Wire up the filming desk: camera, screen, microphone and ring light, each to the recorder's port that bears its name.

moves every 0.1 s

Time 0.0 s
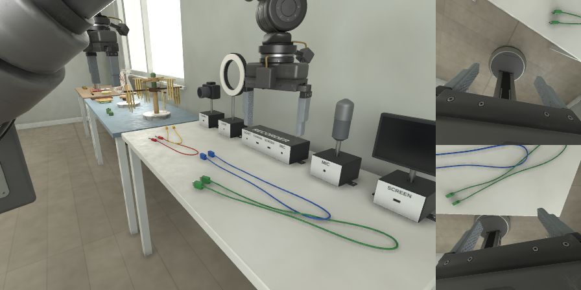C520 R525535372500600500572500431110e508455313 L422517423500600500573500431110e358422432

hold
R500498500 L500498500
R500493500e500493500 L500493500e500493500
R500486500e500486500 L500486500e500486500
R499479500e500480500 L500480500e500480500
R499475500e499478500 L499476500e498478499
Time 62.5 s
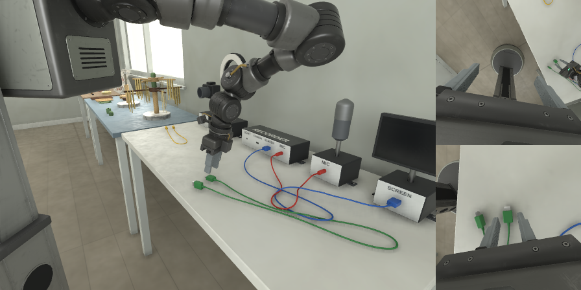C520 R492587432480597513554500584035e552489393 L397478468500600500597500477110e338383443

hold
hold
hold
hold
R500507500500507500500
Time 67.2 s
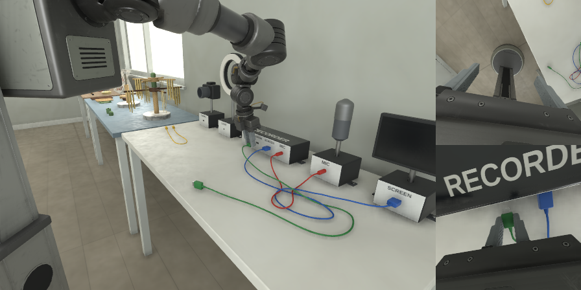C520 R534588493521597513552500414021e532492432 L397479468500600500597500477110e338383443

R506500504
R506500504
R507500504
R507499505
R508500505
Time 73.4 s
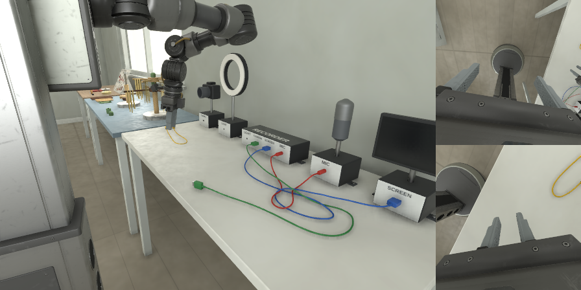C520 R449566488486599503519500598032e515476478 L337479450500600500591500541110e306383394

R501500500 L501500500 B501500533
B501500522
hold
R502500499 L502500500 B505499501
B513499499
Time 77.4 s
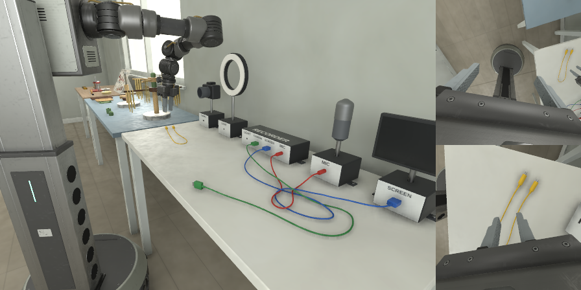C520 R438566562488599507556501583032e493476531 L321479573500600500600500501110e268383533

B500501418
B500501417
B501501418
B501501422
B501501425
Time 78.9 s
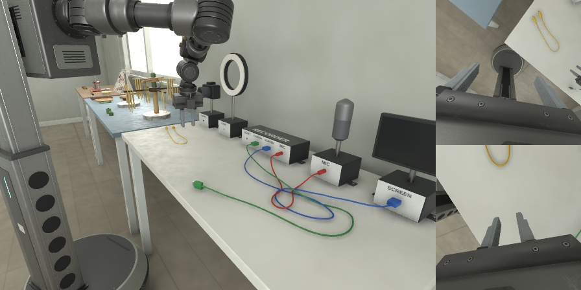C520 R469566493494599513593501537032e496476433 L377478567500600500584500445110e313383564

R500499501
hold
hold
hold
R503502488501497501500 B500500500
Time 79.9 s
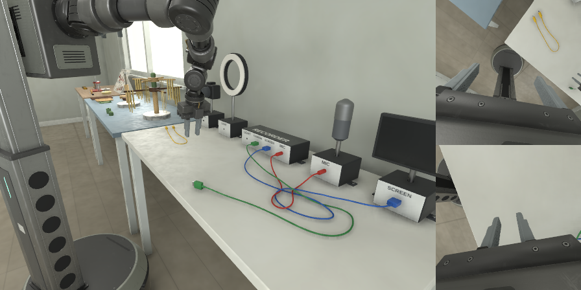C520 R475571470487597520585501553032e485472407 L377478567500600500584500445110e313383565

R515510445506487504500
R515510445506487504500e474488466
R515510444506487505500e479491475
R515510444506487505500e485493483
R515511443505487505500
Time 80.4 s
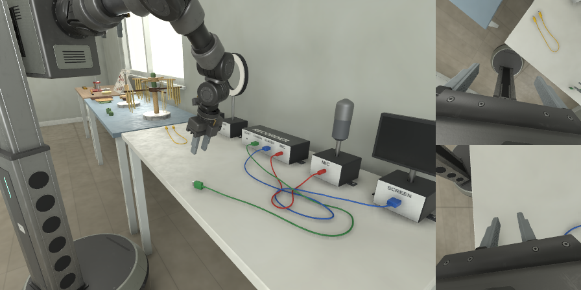C520 R482576442474593526570500571035e473466392 L377478567500600500584500445110e313383565

R515511444505486505500
R514511446504487505500
R512512449504488505500
R506516463503490504500
R500519478502494502500
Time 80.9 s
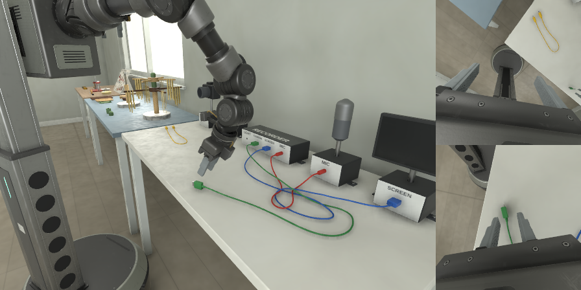C520 R487583418461588526555500584035e476466395 L377479567500600500584500445110e313383565

R498514491500497501500
hold
hold
hold
hold
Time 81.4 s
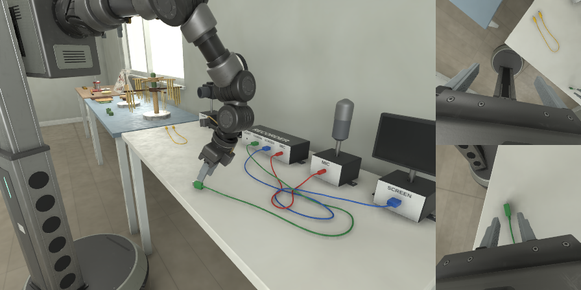C520 R487585416460588525554500584035e478468397 L377479567500600500584500445110e313383565

R488505504496500493500
R478510508492500486500
R478516508492500486500
R485519506494500490500
R491514502497500495500
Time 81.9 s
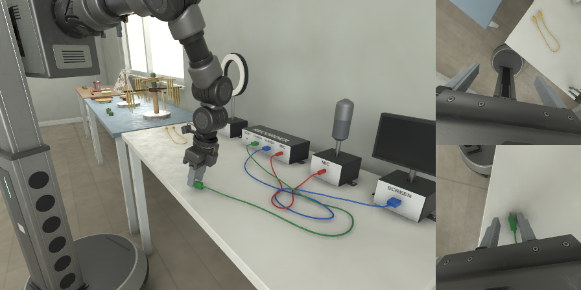C520 R479592419476596515553500585035e475467394 L376478567500600500584500445110e313383565

R496505497
R497497493
R494493491
R493493490
R493495490
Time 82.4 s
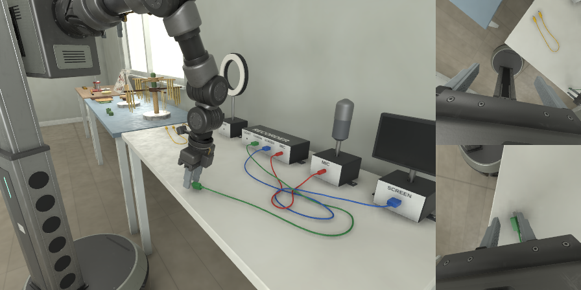C520 R476590415477596515553500585035e473465392 L377478567500600500584500445110e313383565

R494499490
R494501491
R495503491
R497502493
R505495497503500505500
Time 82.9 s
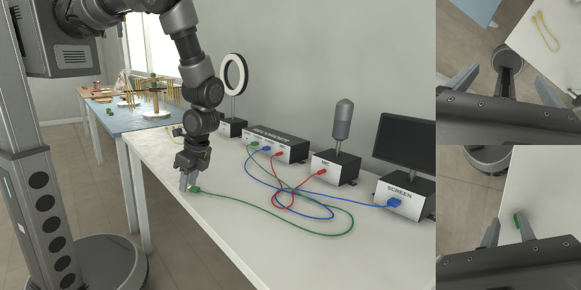C520 R474591411476596515553500585035e472464391 L377478567500600500584500445110e313383565

R514489502506500510500
R520490504507500512500
R520495505507500512500
R513498503505500508500
R505499501
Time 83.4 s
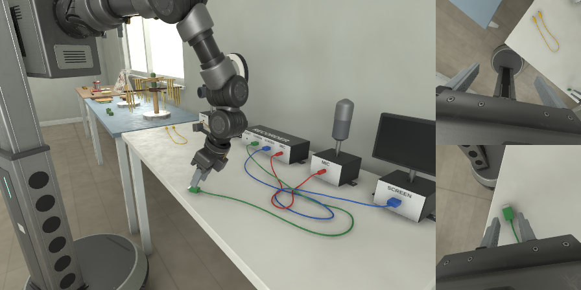C520 R482587413460588525553500585035e477468396 L377479567500600500584500445110e313383565

hold
hold
hold
hold
hold
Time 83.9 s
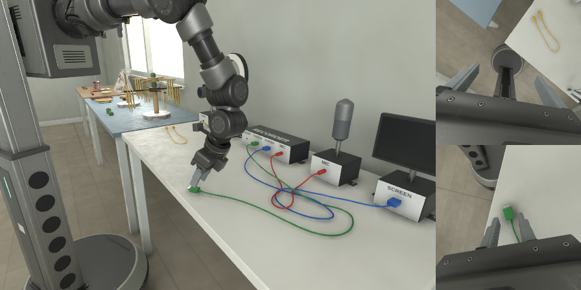C520 R482587413460588525553500585035e477468396 L377479567500600500584500445110e313383565

hold
R500500500
hold
hold
hold
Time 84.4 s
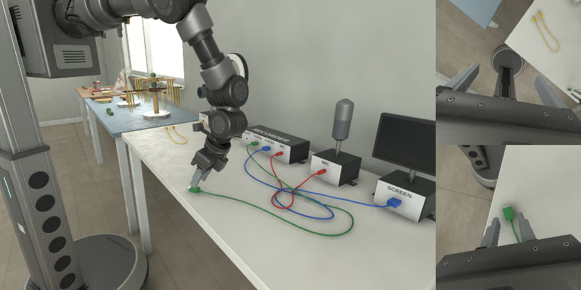C520 R482587413460588525553500585035e477468396 L377479567500600500584500445110e313383565

R497509502500497500500
R493516504500494500500
R492519505500493500500
R493516504500494500500
R496509502
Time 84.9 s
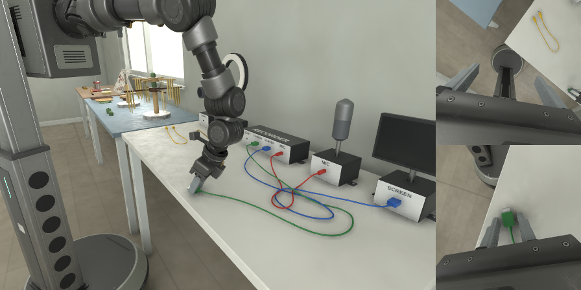C520 R479595415458588522545500589035e481472401 L377479567500600500584500445110e313383565

R498503501
R499501500500500500465
hold
hold
R500500501
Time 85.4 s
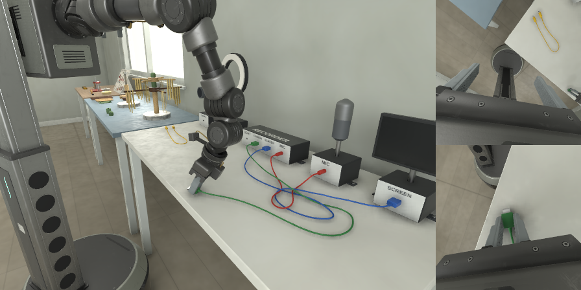C520 R479595414458588521545500589021e481473402 L377479567500600500584500445110e313383565

hold
hold
hold
hold
R500489501
R499477503
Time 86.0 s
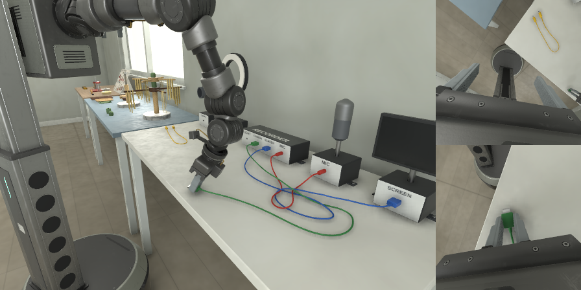C520 R479592415458588521545500589021e481472401 L377479567500600500584500445110e313383565

R498467514500503500500e486477481
R495466529500505500500
R493475546500508500500
R493487559500511500500
R493495565500513500500
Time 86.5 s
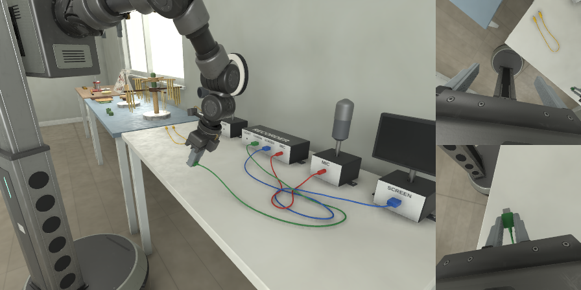C520 R477580435462589526556500583021e476465395 L377479567500600500584500445110e313383565

R493496567500513500500
R492496566501514500500
R491496566501516500500
R492497565501517500500
R493497565500517500500
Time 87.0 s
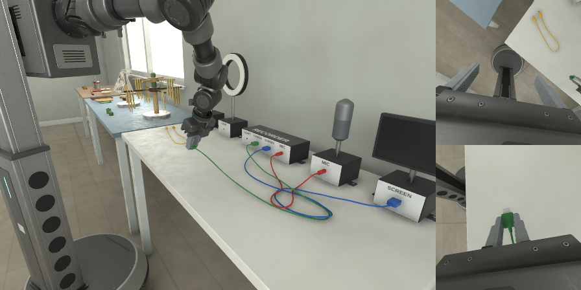C520 R473579469470588536576500565021e482470402 L377478567500600500584500445110e313383565

R493498566500519500500
R493498566500520500500
R493499566501521500500
R493499565501521500500
R493500565500522500500e518518549
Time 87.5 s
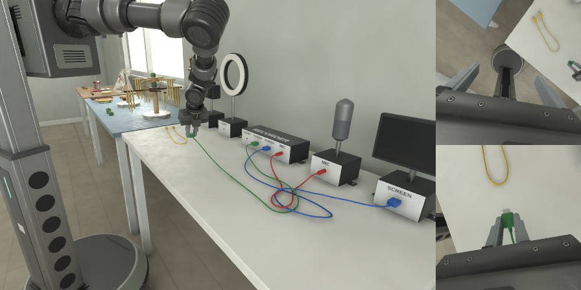C520 R470579502484588544594500534021e491479420 L377478567500600500584500445110e313383565

R493500565500523500500
R494500565500525500500
R494501564500526500500
R495501563500526500500
R494501563501527500500e499513577
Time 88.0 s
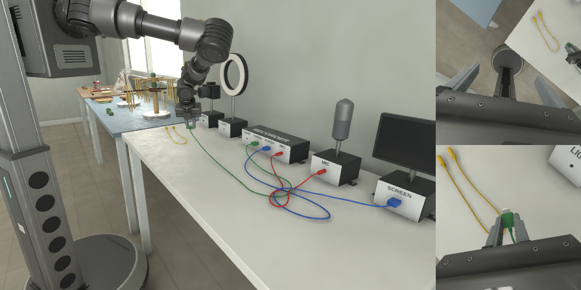C520 R468579535504588546600500491021e497489451 L377479567500600500584500445110e313383565

R494502564500529500500e492513584
R494502563500530500500e484510587
R494502563500531500500
R495503563500532499500
R495504562500533500500
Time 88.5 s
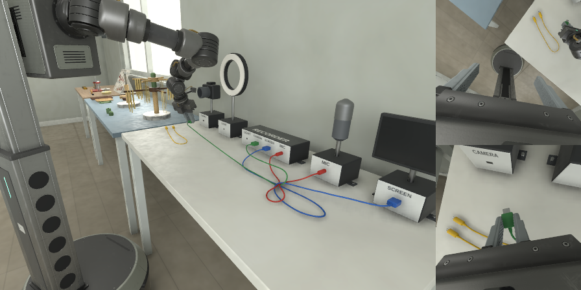C520 R465581567528588538581500441021e487494494 L377479567500600500584500445110e313383564

R496505559500532500500
R501509554500528500500
R508513546500522500500e457515542
R515515533500514500500e470517523
R517514519500507500500e483516508
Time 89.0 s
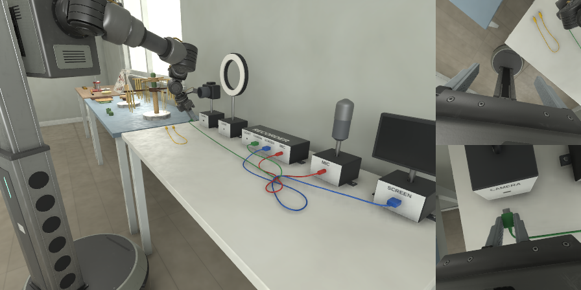C520 R468586591540588525553499415021e466501521 L377479568500600500584500445110e313383564

R513510507
hold
hold
hold
hold
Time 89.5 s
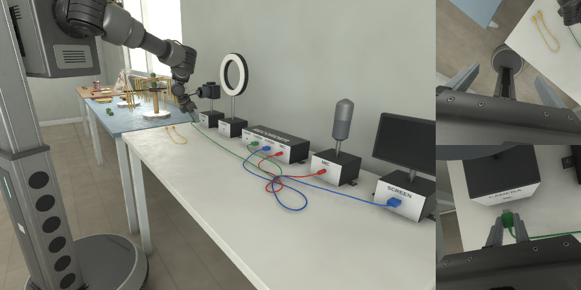C520 R470588592540588525552500415021e464504521 L377479567500600500584500445110e313383565

hold
R504501499
R508501499500500501500
R509501500
R507500503
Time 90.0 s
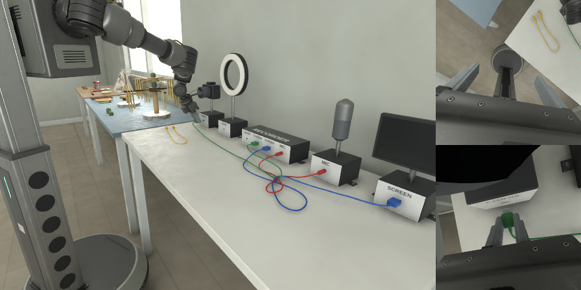C520 R473588592539589524552500415021e465503520 L377479567500600500584500445110e313383565

R506500504
R506499504
R507499504
R507499505
R507500505
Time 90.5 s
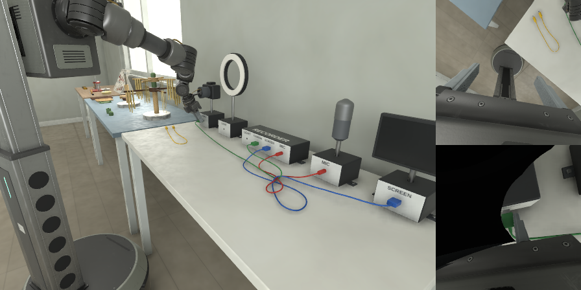C520 R476588594539589524552500415021e465503521 L377478567500600500584500445110e313383565

R509500505
R511501507
R512501508
R512501508
hold
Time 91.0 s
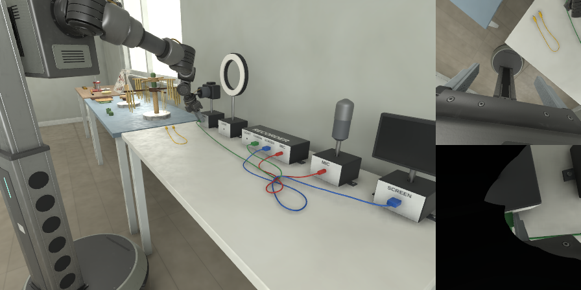C520 R477588594538589523552500415021e464502522 L376478567500600500584500445110e313383565

hold
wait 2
R504501502
R499501499
R498500499
hold
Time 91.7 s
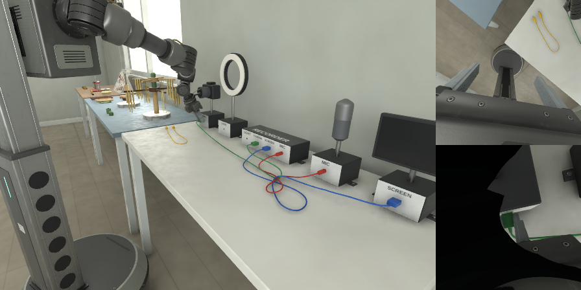C520 R477588594540589524552500415021e465503521 L377479568500600500584500445110e313383565

hold
hold
hold
hold
R499500499500500500514
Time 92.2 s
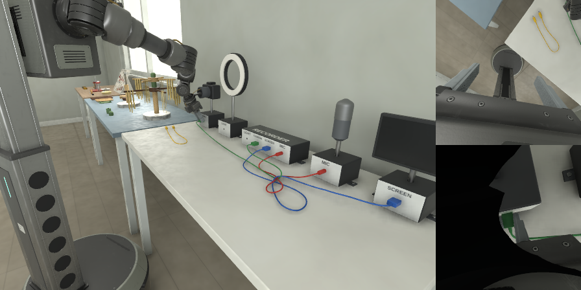C520 R477588594540588525552500415021e465503521 L377479567500600500584500445110e313383565

hold
hold
R498497499
R493488495
R485479492500498500500
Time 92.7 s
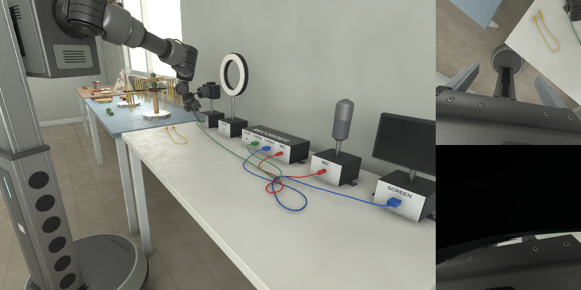C520 R475585593540588525553500415035e465502521 L377479567500600500584500445110e313383565

R474474489499490502500e514487493
R466474488497480503495
R465483491496471504500
R467493494495466504500
R469500496494463504500
